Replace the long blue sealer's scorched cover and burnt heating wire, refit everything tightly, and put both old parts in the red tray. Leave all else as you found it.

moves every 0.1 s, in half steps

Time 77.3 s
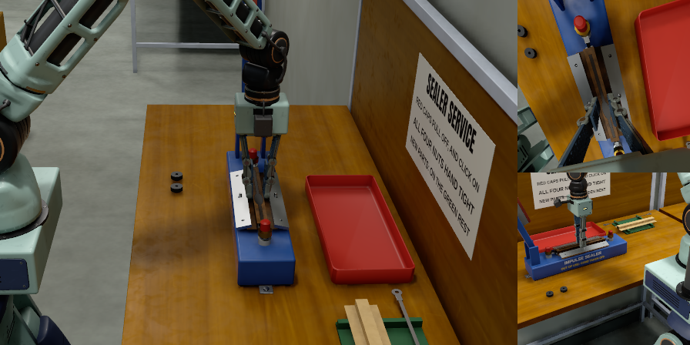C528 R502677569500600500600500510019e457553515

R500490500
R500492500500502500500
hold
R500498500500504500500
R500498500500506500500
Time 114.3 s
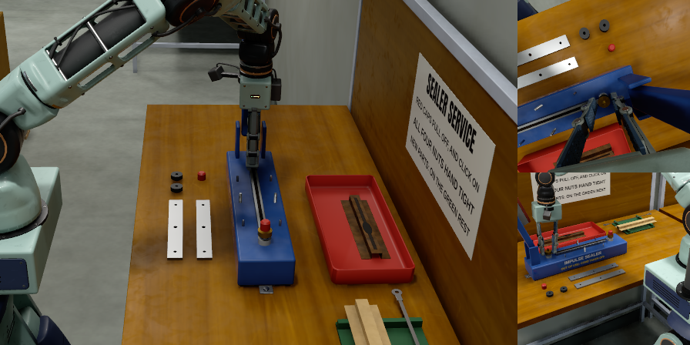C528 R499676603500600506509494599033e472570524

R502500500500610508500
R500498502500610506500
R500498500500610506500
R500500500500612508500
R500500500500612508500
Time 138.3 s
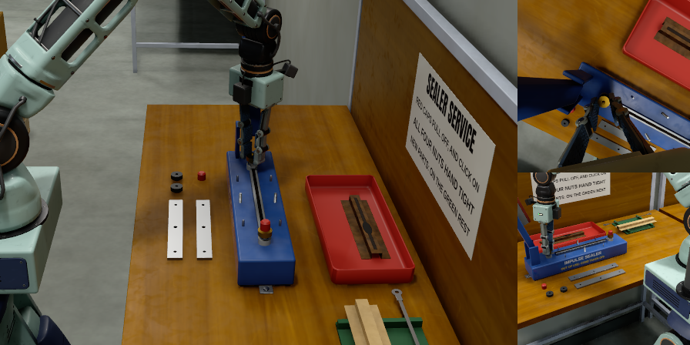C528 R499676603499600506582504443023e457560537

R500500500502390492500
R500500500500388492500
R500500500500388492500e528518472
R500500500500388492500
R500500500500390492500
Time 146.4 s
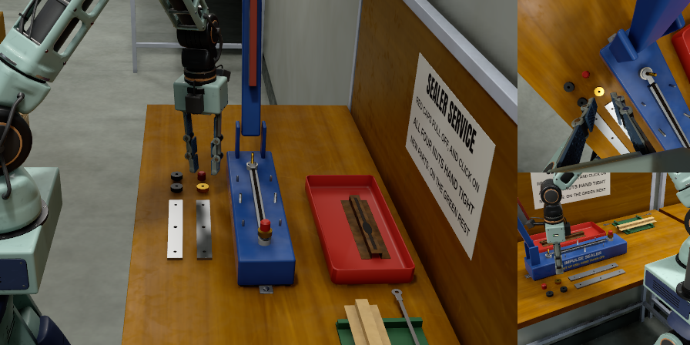C528 R475681599505600497595495469034e447553539

R541470410504576500500
R543474409504574500500
R543474407504574502500
R543476407504574502500
R545474405502574500500
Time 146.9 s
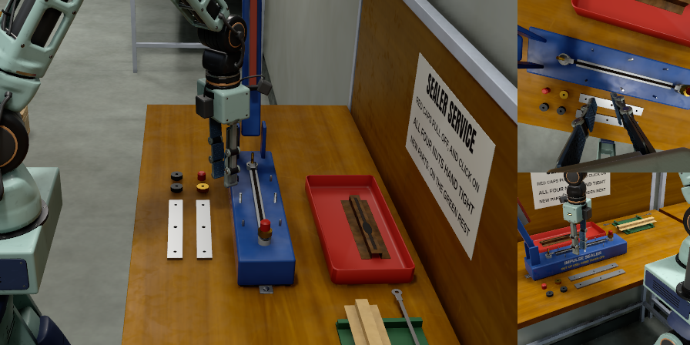C528 R487673574503600499551498414034e440545526

R543474407500572500500
R543476407502574502500
R543476405502574502500
R541476410500570500500
R539478416500566500500
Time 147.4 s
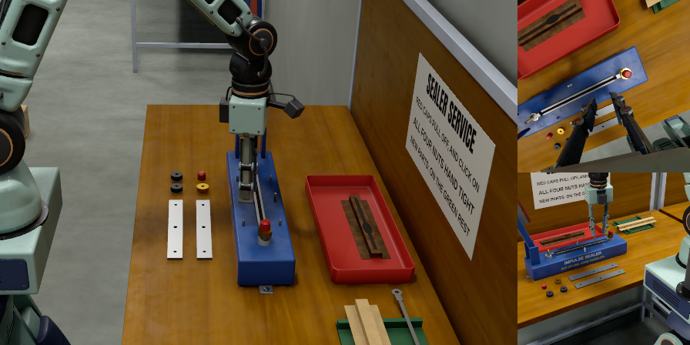C528 R499666549501600499484500401034e436541518

R536484426502562502500
R530492436500556502500
R519510455500550500500
R511524477500538500500
R506518492500522500500
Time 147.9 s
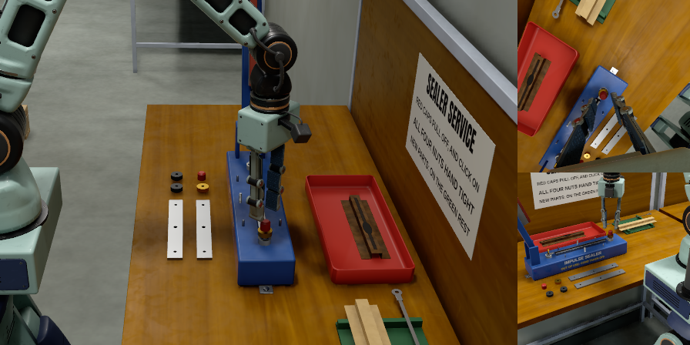C528 R506667534500600501438500421034e439542516

hold
hold
hold
hold
R500514500e512504495
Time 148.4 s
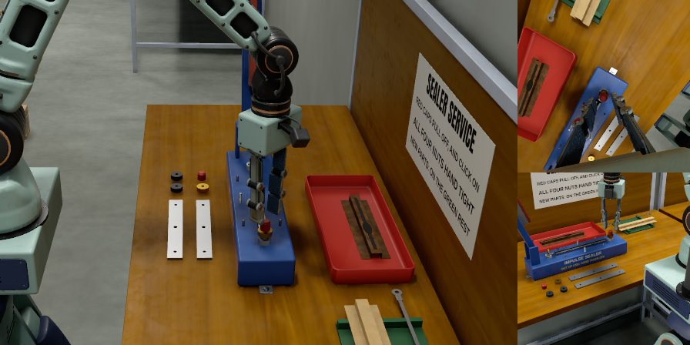C528 R506667534500600500436500423034e439542516

R500528502
R502530502
R500520502
R498512500
R500504498
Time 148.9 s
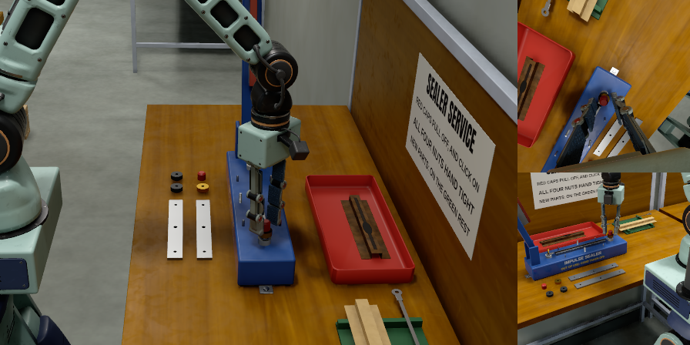C528 R506673534500600500436500423034e443544516

hold
hold
R500500500500500500466
hold
hold
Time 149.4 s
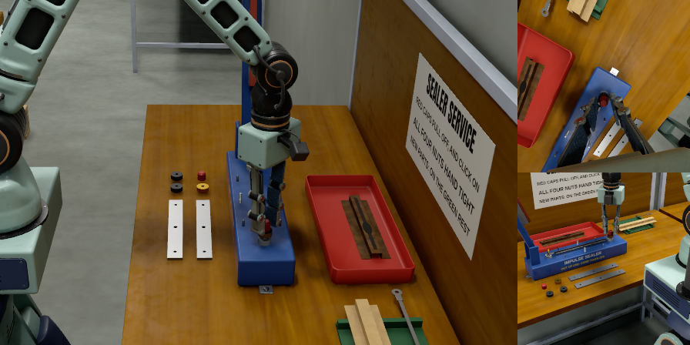C528 R506673534500600500436500423022e443544516

hold
hold
hold
R500498500
R500488500
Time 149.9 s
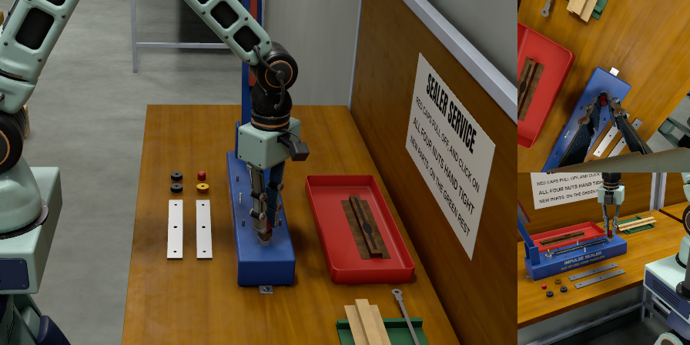C528 R506673534500600500436500423017e443544516

R500478500
R500468500
R498474500
R500488500
hold
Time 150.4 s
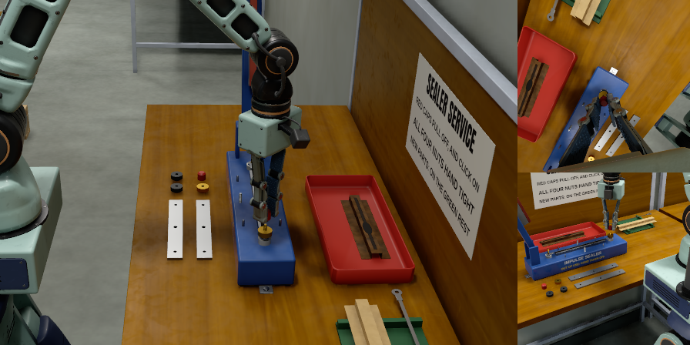C528 R506668534500600500436500423017e440542515

hold
hold
R498492500500508500500
R494484496500516500500
R483492487500524500500
R473510478500530500500
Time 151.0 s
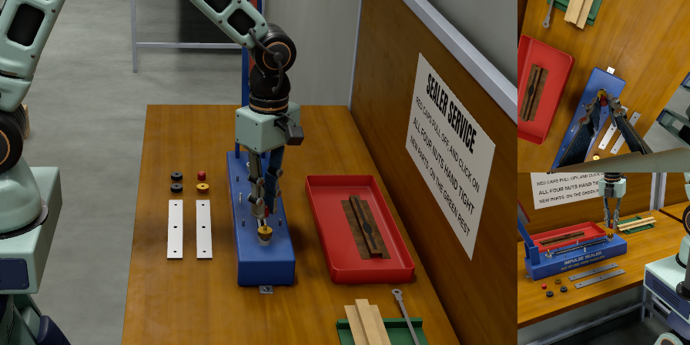C528 R504666533500600500428500431017e438541515

R464522472500534500500
R458528468500534500500
R456532466500536500500
R454534467500536500500
R456532468500534502500
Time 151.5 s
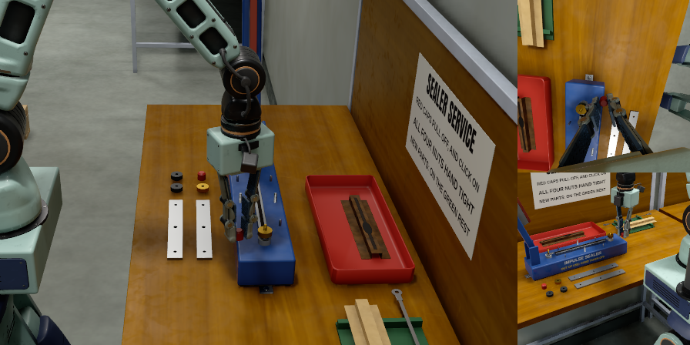C528 R493674524501600501409501458017e433539514

R460530468500534502500
R464530470498532500500
R468532474498530500500
R473532480500528500500
R477534483500526500500
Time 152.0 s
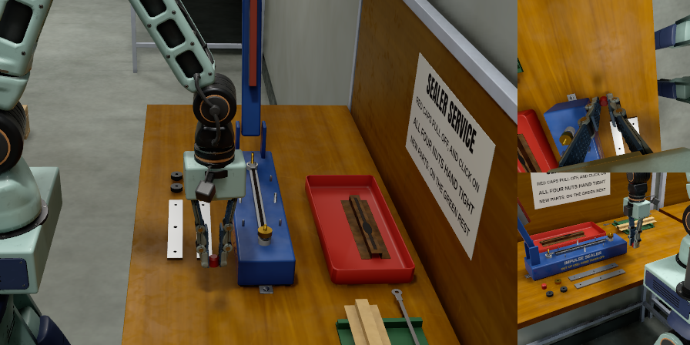C528 R484682517500600500401500487017e434540513

R485534489500524500500
R492534494500522500500
R498532496500520500500
R500530498500516500500
R500526500500512500500
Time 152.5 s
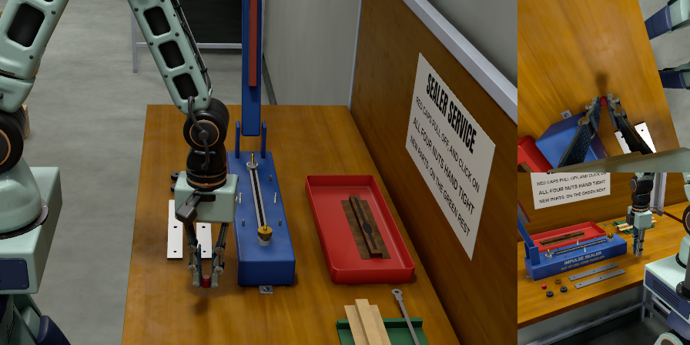C528 R481691515500600500400500507017e441543515

R500520500500510500500
R500516500500508500500
R500512500
R500508500500502500500
hold
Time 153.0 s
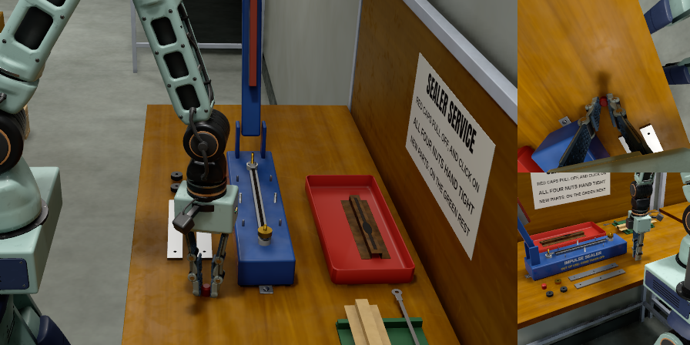C528 R481695515500600500401500513017e445545516

hold
R500502500500500500520
hold
hold
hold
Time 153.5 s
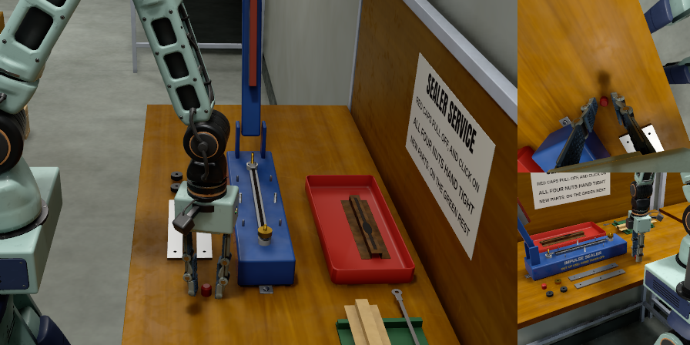C528 R482695515500600500401500513037e445545516

hold
hold
R500492500
R500474500500504500500
R500454502500514500500
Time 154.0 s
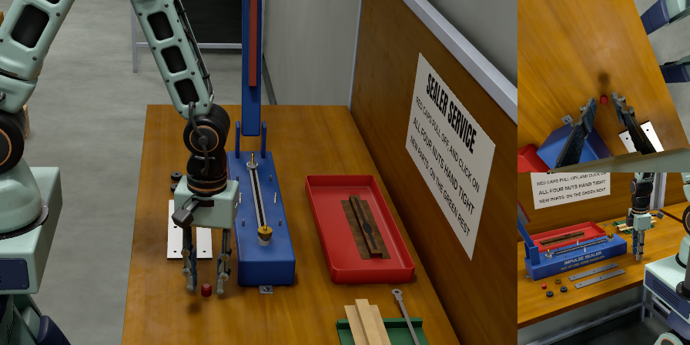C528 R481692515500600500401500515037e443544516

R502438504500528500500
R515434511500544500500
R536438526500554500500
R550450539500556500500
R557464545500552502500
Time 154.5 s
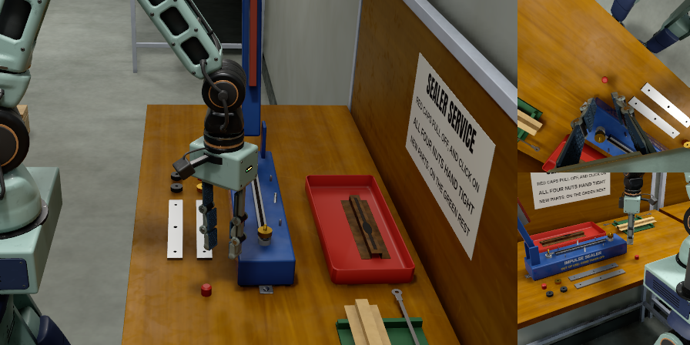C528 R489676521500600500417500556037e431539518

R557472543502548502500
R552478541502542500500
R548478537500538498500
R544482536500536498500
R536492528500534500500
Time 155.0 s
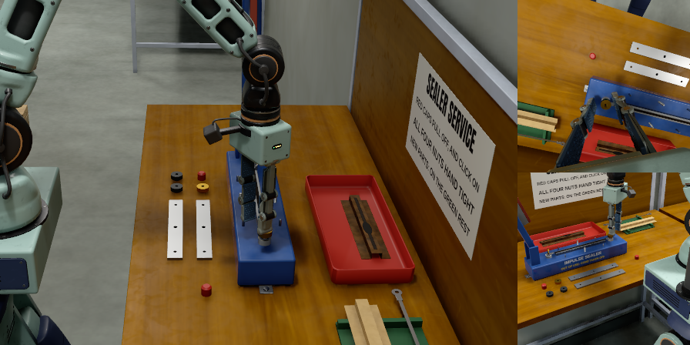C528 R503670532500600500444500583037e436542525

R527504520500532500500
R519516513500524498500
R508526506502512500500
R502528500e518508499
R500524498e512506497
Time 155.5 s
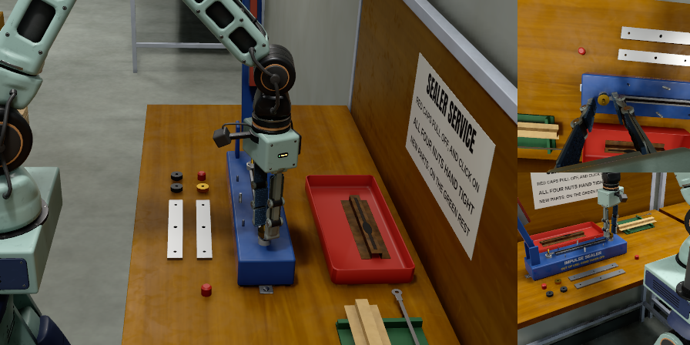C528 R506676534499600500457499590037e441546529

R498514500e506504500
R500506502e502500500
hold
hold
hold
R500498498500500500463
